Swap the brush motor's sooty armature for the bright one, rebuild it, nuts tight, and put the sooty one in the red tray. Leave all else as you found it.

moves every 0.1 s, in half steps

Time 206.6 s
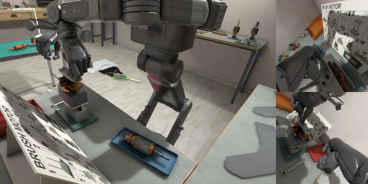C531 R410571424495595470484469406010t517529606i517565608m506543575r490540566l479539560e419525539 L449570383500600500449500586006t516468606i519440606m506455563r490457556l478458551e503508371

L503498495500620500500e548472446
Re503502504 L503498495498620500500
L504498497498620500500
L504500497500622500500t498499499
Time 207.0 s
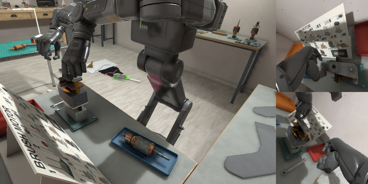C531 R411571424495595469484469406010t517529606i517565608m506543575r490540566l479539560e419525539 L448570383500600500526500597007t517470606i519440606m506455563r490457556l478458551e513503360

L503500495500622500500t497499499
L503498493500620500500
L503498493500618500500t497498499e587498446
L501498496500614502500
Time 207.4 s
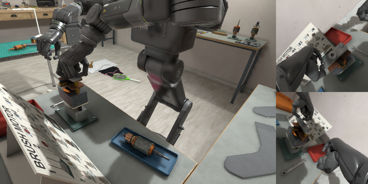C531 R411571424495595469484469406010t517529606i517565608m506543575r490540566l479539560e419525539 L448570382501600500587499549006t514468605i519440606m506455563r490457556l478458551e529502348

L500498500500608502500t499499499
L500500502500596500500t501500501i499499501m500501504r500501502l500502503
L498498502502584500500t503501501i499498501m500502507r500504504e528502487
L500498502502576502500m500500506
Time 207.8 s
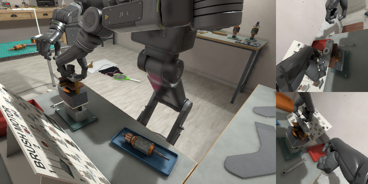C531 R411571424495595469484469406010t517529606i517565608m506543575r490540566l479539560e419525539 L448570382501600499600499494005t515468606i519440606m506457566r490459558l478460553e539503344

L500498500503572504500i499498501m500500504r500501503l501500502
L500498500500572502500i499498501e499558494
L500498500500576502500l501500502e493584497
L502498502500580500500r500499501e479598507
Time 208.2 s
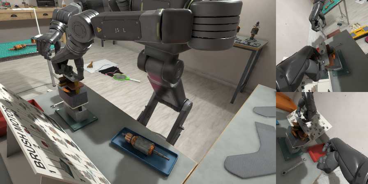C531 R411571424495595469484469406010t517529606i517565608m506543575r490540566l479539560e419525539 L447570383500600500582500443007t517469606i518437607m506457570r490460561l479460555e539512343

L504500501500592500500i500501500
L505500503500606500500
L503502506500614500500
L503502506498620500500
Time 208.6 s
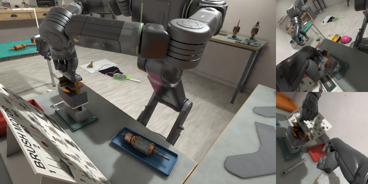C531 R411571424495595470484469406010t517529606i517565608m506543575r490540566l479539560e419525539 L447570383500600501526501403007t517469606i518438607m506457570r490459562l479460556e528524348

L505500505498622500500e394484573
L507500503498622500500
L506500501498620500500e403468592
L506500501498618500500i500500501e414464595
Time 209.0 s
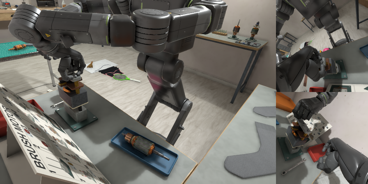C531 R410571424495595469484469406010t517529606i517565608m506543575r490540566l479539560e419525539 L447570384500600502448501415007t517469606i518438607m506457570r490459562l479460556e509521363

L506498499496612501500e433462586
L508498497496604501500e447452573
L507500495496578501500i500499501e466454552
L505502493496542501500e480474529
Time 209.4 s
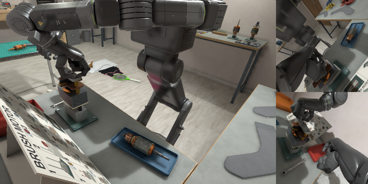C531 R411571424495595469484469406010t517529606i517565608m506543575r490540566l479539560e419525539 L448570384500600501408501461007t517469606i518438607m506457570r490459562l479460556e499512377

L504504497
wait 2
Li500498501
hold
Lt500498501i500501502m500500504r500501504l500501504
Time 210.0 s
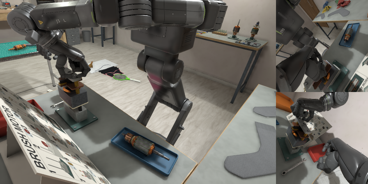C531 R411571424495595469484469406010t517529606i517565608m506543575r490540566l479539560e419525539 L448570384500600500407500463007t517469606i518438607m506457570r490459562l479460556e498512378

Lt500496501i500503501
Li500504501
Lt500496500i500504500
Li500504501
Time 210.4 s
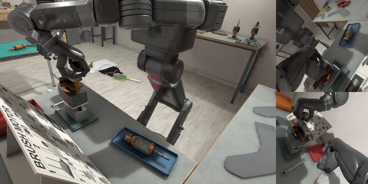C531 R411571424495595469484469406010t517529606i517565608m506543575r490540566l479539560e419525539 L448570384500600500407500463001t517465606i518441607m506457574r490460566l479461560e498511378

Li500499500
Lt501503500i500500501
Lt501500499i501502499m500500499r500499499l500500499
Lt501497498i501506498m500500497r500500497l501500497
Lt501494497i501507497
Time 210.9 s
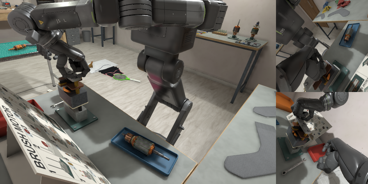C531 R411571424495595469484469406010t517529606i517565608m506543575r490540566l479539560e419525539 L448570384500600500407500463000t518464606i519442607m506457572r490460564l479461558e498512378

Lm500500497r500500497
Lt501494497i501507497m500500497r500500497l501500498
Lm500500497r500500497l500500498
Lt500495497m500500497r500500497l500500498
L499502496500492500500m500500497r500500497l500500498
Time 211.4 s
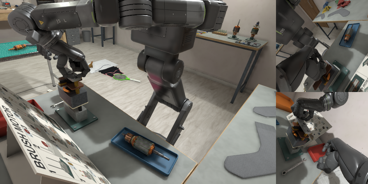C531 R411571424495595469484469406010t517529606i517565608m506543575r490540566l479539560e419525539 L449570384500600500407501463000t518463605i519442607m507457568r490460560l479461555e498512378

L497502496500454500500e511522482
L497502496498412502500m500500497r500499498l500499498
L495502497498386502500
L493502497498378502500e569504412
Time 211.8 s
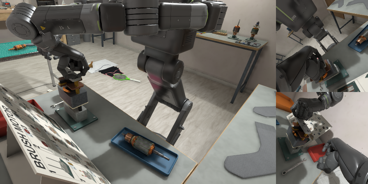C531 R411571424495595469484469406010t517529606i517565608m506543575r490540566l479539560e419526539 L449570384500600500433500426000t517463605i519442606m507457565r491460558l479460553e504515369

L493502495500376500500m500499498r499499499l500499499
L493502493500376502500e595492410
L493502491500376502500e600488417
L494502491500378502500m500499500r500499499l500499499e600474431
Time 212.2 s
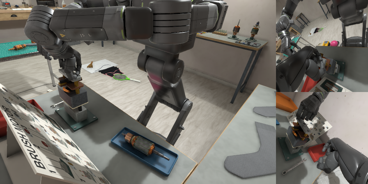C531 R411571424495595469484469406010t517529606i517565608m506543575r490540566l479539560e419526539 L448570384501600500507500400000t519463605i519442606m507456563r490459557l478459552e521513353

Re500492500 L496502488500382502500e591462447
L498502488500386502500e572438466
L498502490500398502500
L500502490500412502500
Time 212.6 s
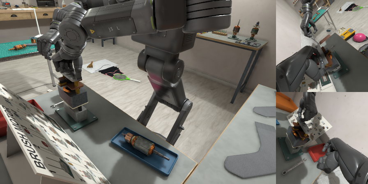C531 R411571424495595469484469406010t517529606i517565608m506543575r490540566l479539560e419525539 L448570384500600500572500431000t519464606i519444606m507455563r490458556l478458551e535503345

L498504490500422500500
L499502492500430500500e485388543
L499502492500444500500e471388559
L501502494500454500500e464400568
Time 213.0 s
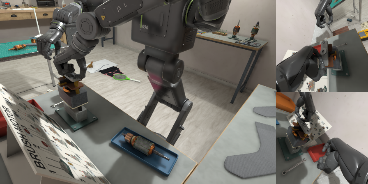C531 R411571424495595469484469406010t517529606i517565608m506543575r490540566l479539560e419525539 L447570383500600500595500470000t519465605i519444606m507455563r490458556l478458551e534484352

L503502493500458500500i500504499r500499500e466422566
L503502495500458500500e475450548
L503502495502460500500
L504504497502450500500e503528479
